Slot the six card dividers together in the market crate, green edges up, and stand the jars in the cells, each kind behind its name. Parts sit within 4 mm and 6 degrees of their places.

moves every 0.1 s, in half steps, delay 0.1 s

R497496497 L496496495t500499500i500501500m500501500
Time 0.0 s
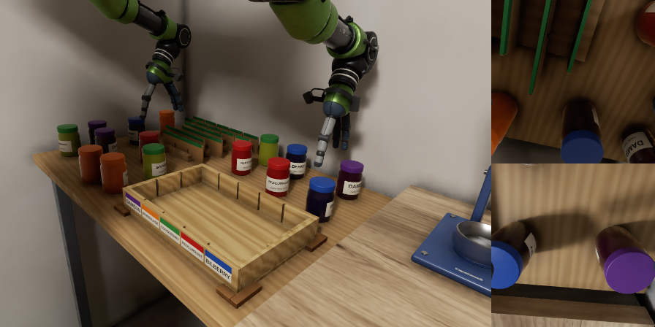C522 R555564429500600500555500583126t500425646i512574647m488574647e511478381 L439564509500600500445500417127t500575645i512426647m488426647e410472454

R497498497502494499500 L500496494500508500500t500491500i500509500m500509500
R497500497501486497500 L502494495500520500500t500488500i500512500m500512500
R496502495502476495500 L506494494500534500500t500489500i500511500m500511500
R496502495504464492500 L504492494500544500500t500489500i500511500m500511500
R492504490503456490500 L504492494500548500500t500489500i500511500m500511500
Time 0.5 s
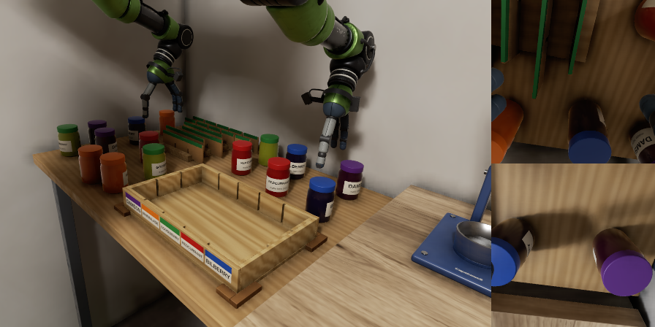C522 R555564429501600501548499588126t500425646i512574647m488574647e510480381 L440564509500600500435500424107t500563646i512439647m488439647e411472454

R490502489503452490500 L502494493500550500500t500489500i500511500m500511500
R484500486503452490500 L502494493502552499500t500489500i500511500m500511500
R481498481501452491500 L502496493500552500500t500489500i500511500m500511500
R474498475501452491500 L501496496500552500500t500489500i500511500m500511500
R466500470499450492500 L501496497500552500500t500489500i500511500m500511500
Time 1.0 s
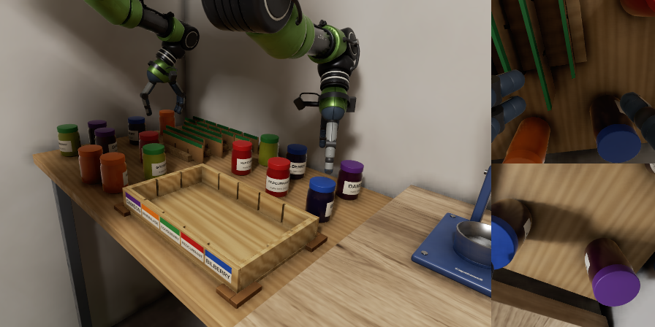C522 R553565427507600504517495598126t500425646i512574647m488574647e502489375 L441563509500600500413500451073t500546646i512456647m488456647e412477449

R454500461497450492500 L502496495500552500500t500489500i500512500m500512500
R443500453497450492500 L502496495502552499500t500488500i500512500m500512500
R430500442496450495500 L502496495503552501500t500488500i500512500m500512500
R419500434497450497500 L501496496503552501500t500487500i500513500m500513500
R408500427495450498500 L501496496501552502500t500487500i500513500m500513500
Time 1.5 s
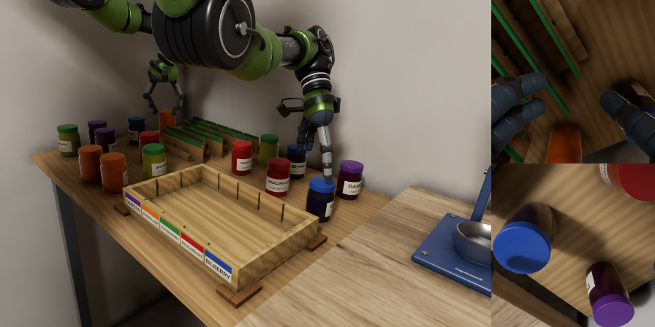C522 R542565419509599506482496598126t500425646i512574647m488574647e488501362 L442563508500600500401500485039t500528646i512473647m488473647e411482443

R399500419493452498500 L501496497500552500500t500495499i500503499m500503499
R391500416493452498500 L502496499500552500500t500486495i500511497m500511497
R387500411494452500500 L501498497500550500500t500496499i500503499m500503499
R385500410494454500500 L503498497502550499500t500488496i500510497m500510497
R384498408494454500500 L503498497502552499500t500503502i500500501m500500501
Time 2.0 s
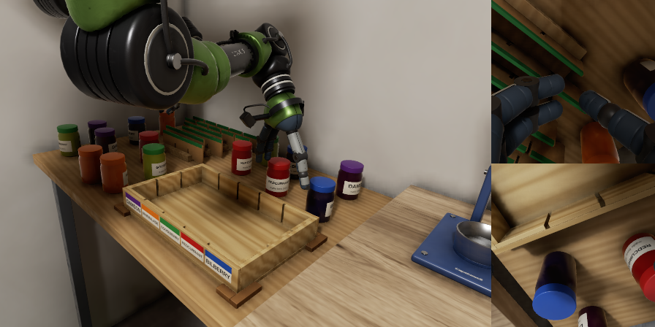C522 R522565403509599505450500586126t500425646i512574647m488574647e472509339 L443563508500600500402500521012t500514644i512485645m488485645e410488437

R386498407494456500500 L503496497502552499500t500496499i500504499m500504499
R388496406494456502500 L501496497500552500500t500490495i500509497m500509497
R388498406494456502500 L502496499500552500500t500504501i500498501m500498501
R390498406494454502500 L502498499500552500500t500508503
R391498403493454505500 L504498499500552500500
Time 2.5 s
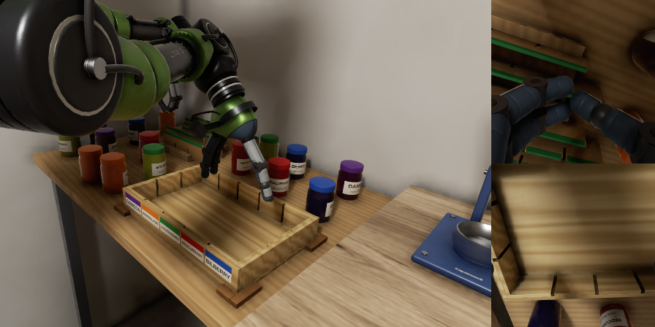C522 R498565384507600503426503567126t500425646i512574647m488574647e462509313 L443562508500600500416500555003t500509642i512490645m488490645e406493431

R393496403494452506500 L503498497502552499500t500504502
R400496406495454508500 L503498497502552499500
R409496414495456508500 L501498497502552499500
R427496426496464508500 L502498499500550500500
R445496441496470508500 L502498499500550500500
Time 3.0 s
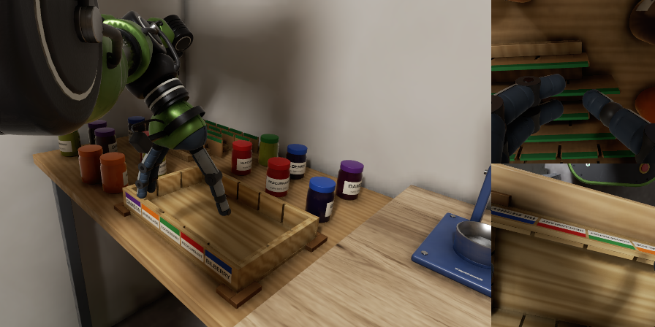C522 R478564366503600501408503539126t500425646i512574647m488574647e469501289 L444562508500600500442500581014t500516645i512485646m488485646e402497426

R465498462498480507500 L502498499500552500500
R482498479 L502498499500552500500
L502496499502552499500
L501498497502552499500
R497500497 L504498499501552497500
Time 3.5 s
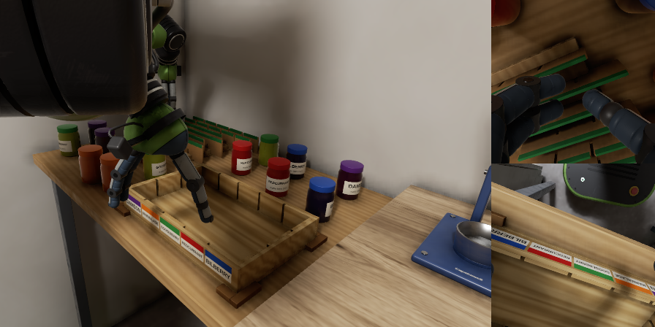C522 R472564360500600500404500529126t500425646i512574647m488574647e479497282 L445562508499600500474500597014t500516645i512485646m488485646e399500422

L504498499499552498500
L504496499500552500500
L504496499500552500500
L501498497500552500500
L503498497499552498500
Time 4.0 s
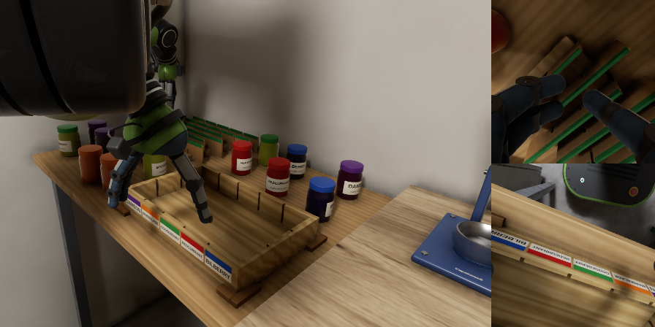C522 R472564360500600500404500529126t500425646i512574647m488574647e479497282 L446562508499600500510500599014t500516645i512485646m488485646e395502420

L502496499500546494500
L503496501496540489500
L504496501493526481500
L508494499489512474500
L525490498491506480500
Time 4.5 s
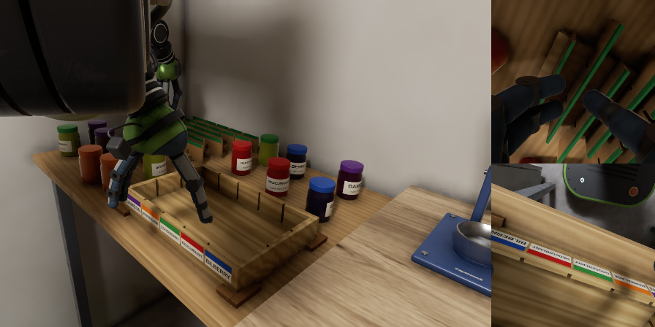C522 R472564360500600500404500529126t500425646i512574647m488574647e479497282 L447562508504600498537500593014t500516645i512485646m488485646e393503419

L549484495495508491500
L580474492504516505500
L609466490510524516500
L602470489510522516500
L569478492508516510500
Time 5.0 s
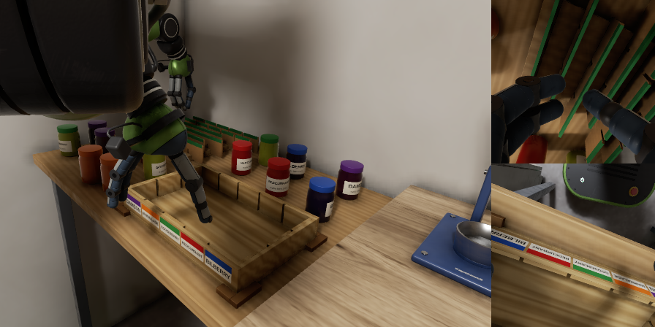C522 R472564360500600500404500529126t500425646i512574647m488574647e479497282 L460558507507600496546500589014t500516645i512485646m488485646e397500423

hold
hold
L497498499500500500500
hold
hold
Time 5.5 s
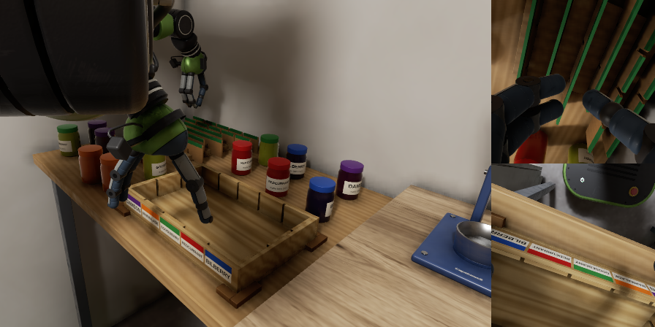C522 R472564360500600500404500529126t500425646i512574647m488574647e479497282 L467556506504600498551500586014t500516645i512485646m488485646e402498424

hold
L506498498
L533488497503506503500
L564480494505510507500
L572476493505510507500
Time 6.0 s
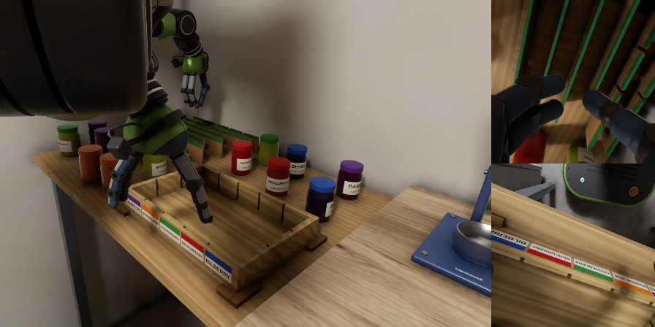C522 R472564360500600500404500529126t500425646i512574647m488574647e479497282 L469555506503600498552500586014t500516645i512485646m488485646e403497425

L561480493
L535488496
L516492496
hold
hold
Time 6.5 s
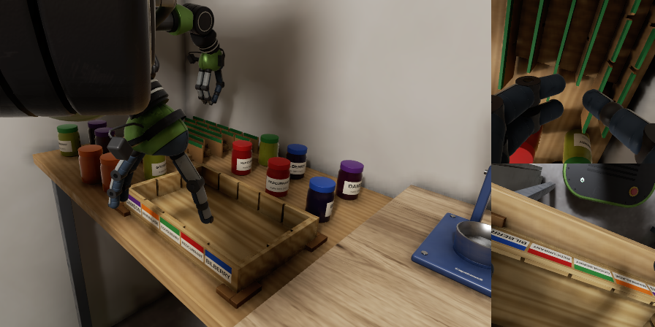C522 R472564360500600500404500529126t500425646i512574647m488574647e479497282 L479552506500600500555500584014t500516645i512485646m488485646e410493428

hold
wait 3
R497498499 L497498499
hold
R495498498
hold
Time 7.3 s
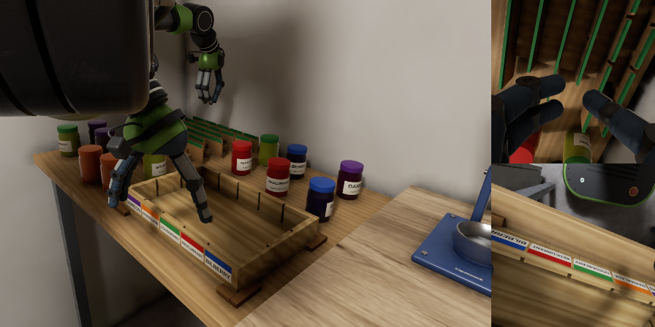C522 R472564360500600500404500529126t500425646i512574647m488574647e479497282 L479552506500600500555500584014t500516645i512485646m488485646e410493428

hold
hold
B500501499
B502508495
B505521486
B509536475
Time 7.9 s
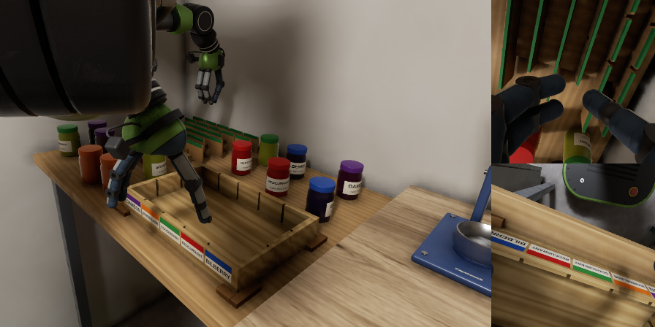C522 R472564359500600500404500529126t500425646i512574647m488574647e478497283 L479552506500600500555500584014t500516645i512485646m488485646e410493428

B513549467
B515557462
B516559461
B515555462
B513548467
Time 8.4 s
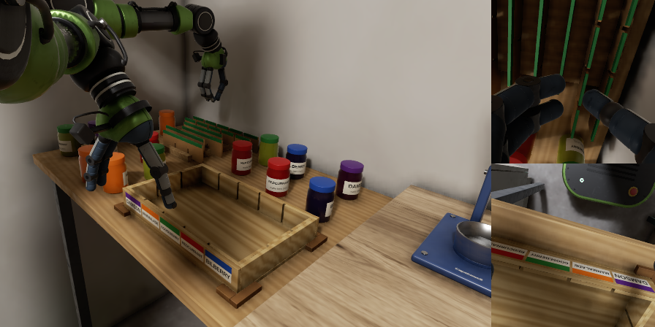C522 R456564373500600500408500540126t500425646i512574647m488574647e455498295 L480552517500600500564500577014t500516645i512485646m488485646e403493447

B509536475
R507502489 L504496488 B506521485
hold
hold
hold
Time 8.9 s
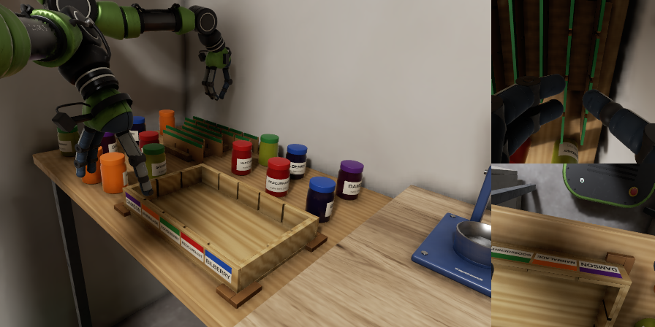C522 R448564382500600500412500547126t500425646i512574647m488574647e439497303 L483552524500600500570500571014t500516645i512485646m488485646e401493460

hold
hold
hold
R495502504 L495504504 B500500500
R497514499e500514500 L497514499e500514500
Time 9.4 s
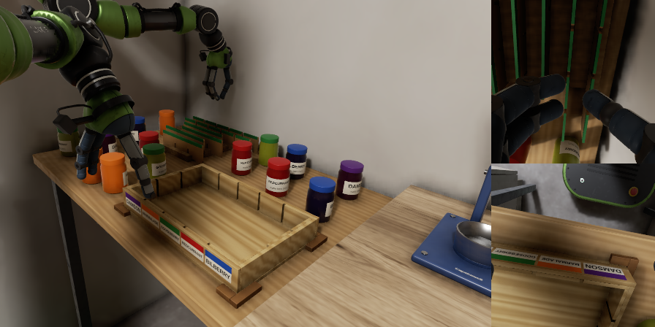C522 R448564380500600500412500547126t500425646i512574647m488574647e440497304 L484552522500600500570500571014t500516645i512485646m488485646e401493460

R499532496e500532500 L501530496e500532500
R500550494e498548501 L500548494e500548500
R499560498e498556501 L499558498e503554501
R498560501e498558501 L498558501e501556502
R496548501e498556501 L496548501e501556502
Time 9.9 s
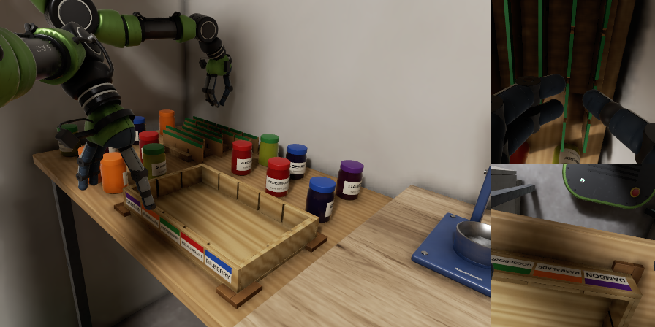C522 R448571380500600500412500547126t500425646i512574647m488574647e440503303 L483559522500600500570500571014t500516645i512485646m488485646e401499459

R496530501e500540500 L496530501e500540500
R497512499 L497512499
hold
hold
hold
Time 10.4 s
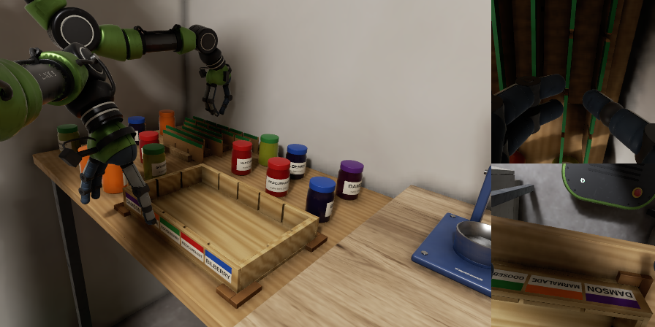C522 R448577381500600500412500547126t500425646i512574647m488574647e440511303 L483565522500600500570500571014t500516645i512485646m488485646e401507459

hold
hold
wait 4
Rt500502500i500498500m500498500 L497510497
Rt500511500i500489500m500489500 L497524497
Rt500512500i500488500m500488500 L494546496
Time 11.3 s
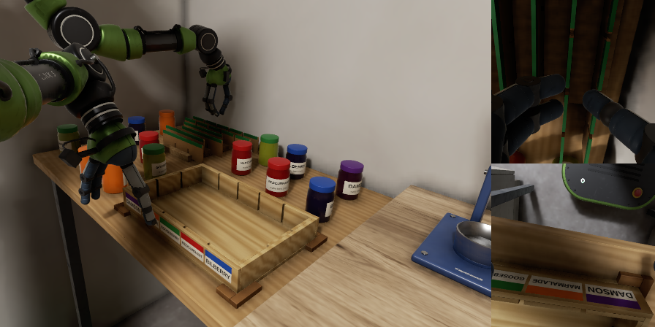C522 R448577380500600500412500547126t500426646i512573647m488573647e440510303 L483566522500600500570500571014t500516645i512485646m488485646e401507459

Rt500511499i500489499m500489499 L495558493
Rt500510499i500490499m500490499 L494564494
Rt500511500i500489500m500489500 L496560495
Rt500512500i500488500m500488500 L497548497
Rt500512500i500487500m500487500 L497536499
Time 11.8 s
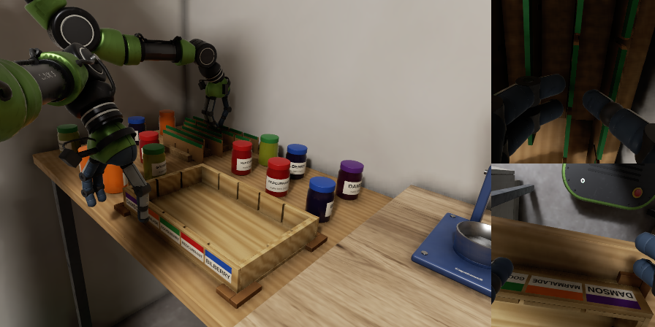C522 R448577380500600500412500547094t500444645i512555646m488555646e440510303 L483577521500600500570500571014t500516645i512485646m488485646e401507459

Rt500512500i500488500m500488500 L497520499
Rt500512500i500488500m500488500 L497510499
Rt500512500i500488500m500488500
Rt500512500i500488500m500488500
Rt500512500i500488500m500488500
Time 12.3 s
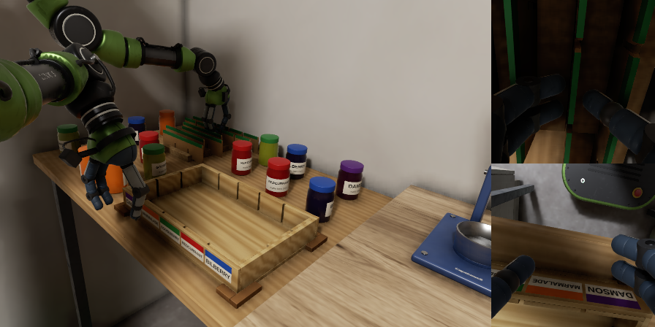C522 R448577380500600500412500547058t500462646i512537647m488537647e440510303 L483581521500600500570500571014t500516645i512485646m488485646e402506460

Rt500512500i500488500m500488500
Rt500512500i500488500m500488500
Rt500506500i500495500m500495500
Rt500506498i500495499m500495499
Rt500501500i500499500m500499500
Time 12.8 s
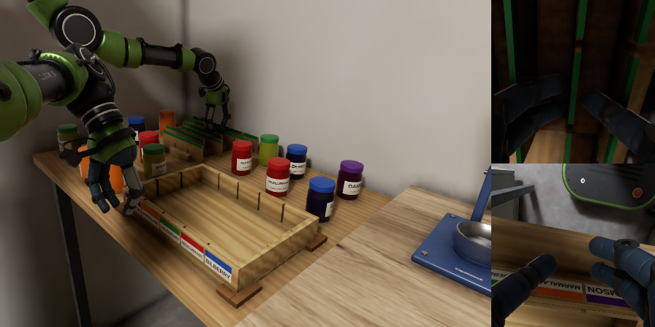C522 R448577380500600500412500547024t500479646i512520647m488520647e440510303 L483582521500600500570500571014t500516645i512485646m488485646e402506460

Rt500504499i500497499m500497499
Rt500513496i500490497m500490497
Rt500523489i500482493m500482493
Rt500499501i500499501m500499501
Rt500499502i500500501m500500501 Lt500499500
R507498502t500488506i500507504m500507504 Lt500495500i500504501m500504501
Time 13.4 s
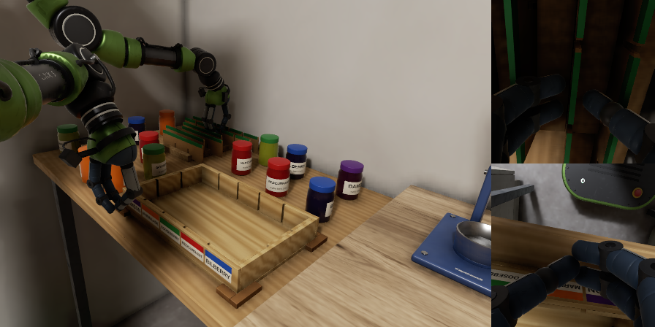C522 R448577380500600500412500547000t500496639i512508643m488508643e440510303 L483582521500600500570500571014t500516645i512485646m488485646e402506460

R521496505i500504502m500504502
R546492509 Lt500495500i500505500m500505500
R573488514 Lt500495500i500506500m500506500
R600482513 Lt500495500i500506500m500506500
R621478512 Lt500497500i500506500m500506500
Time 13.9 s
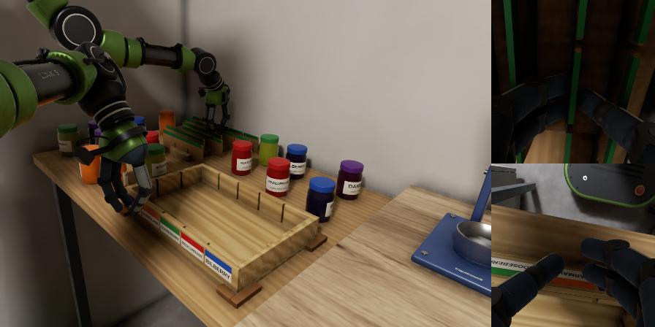C522 R454576382499600500412499547013t500484645i512514646m488514646e432511304 L483582521500600500570500571004t500510646i512490647m488490647e402506460

R634474501 Lt500493496i500505497m500505497
R640474492 Lt500483490i500512493m500512493
R641472477 Lt500474484i500519489m500519489
R638472465 Lt500474484i500521489m500521489
R635470449 L499490498t500476485i500521489
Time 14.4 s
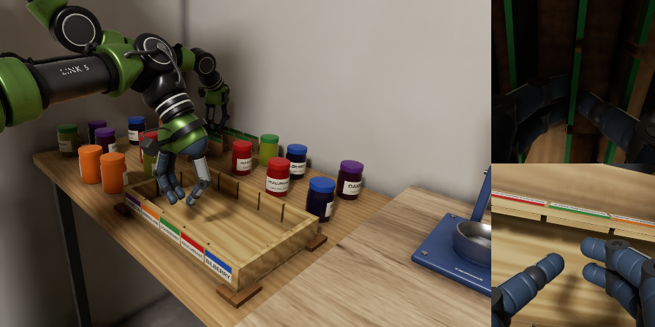C522 R480572382499600500412499547013t500484645i512515647m488515646e414516321 L483582521500600500570500571000t500508644i512492646m488492646e402506460

R628470435 L499478498
R620470421 L499462496m500521489
R612472411 L498448490
R602472400 L502434471
R593474392 L506422445
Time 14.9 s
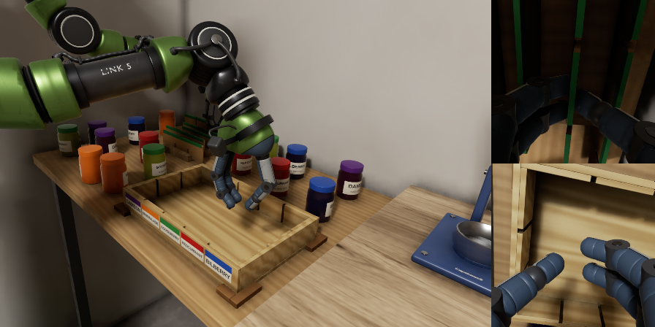C522 R506566370499600501412499547013t500484645i512515647m488515646e413520340 L483577521500600500570500571000t500507644i512492646m488492646e401507459

R580476391 L511416418501500502500
R567478395 L513418393
R549482412 L515430378499500504500
R533486433 L518446368
R519492457 L518466362498500505500
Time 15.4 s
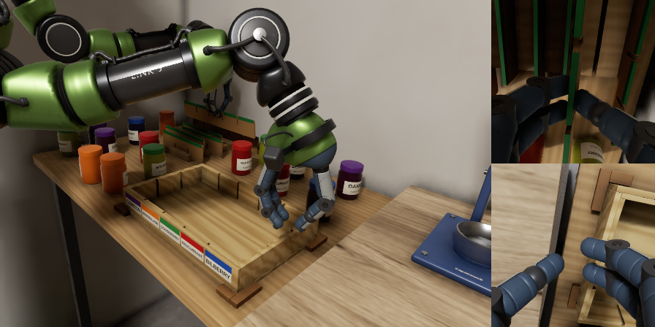C522 R522562349500600501412499547013t500484645i512515647m488515646e422522349 L485562505499600501570500571000t500507644i512492646m488492646e397511450

L519480359
L519490357498500505500
L519494357
L518498355498500505500t500477487
L518500355
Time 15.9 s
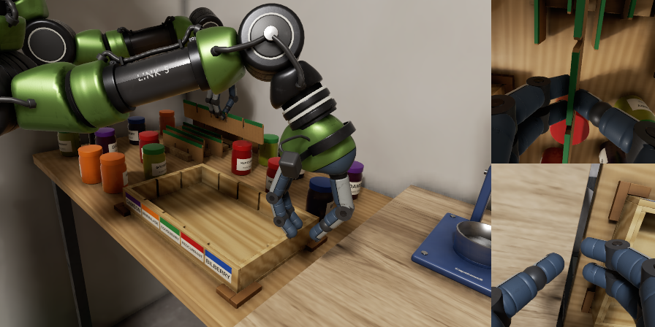C522 R524561344500600500412500547013t500484645i512515647m488515646e424523350 L489557480497600500570502571000t500507644i512492646m488492646e397514440

L518502355498500505500
L519504357
L519506357499500504500
L519506357499500504500
L519508357
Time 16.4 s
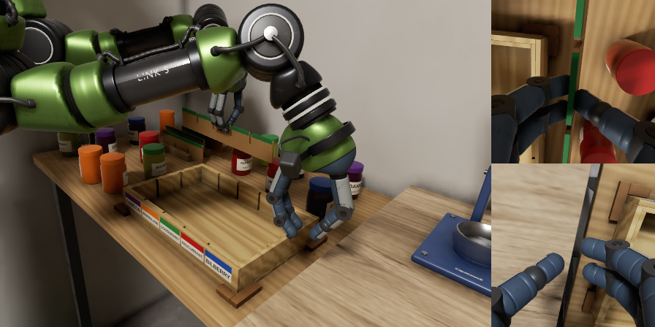C522 R524561343500600500412500547013t500484645i512515647m488515646e424522350 L493558448493600499570505571000t500507644i512492646m488492646e399514431

L519508357499500503500
L518510355497500503500
L519510357
L518516366499500503500
L514522380i500522488m500522488
